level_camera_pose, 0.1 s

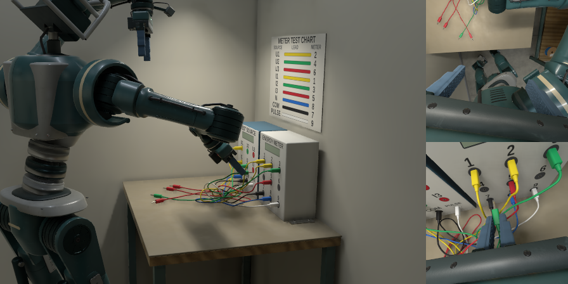R 95 387 1547, 64 75 19, 27 1 -96, 11. L -209 14 1498, 5 99 -14, 1 -14 -99, 110. Base. Camera 520, 0 19 98, 100 -1 0
R524597637564575519527501404011 L448503625505599486501486401110 B500500500

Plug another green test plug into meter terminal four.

R531599640564575519527501404000
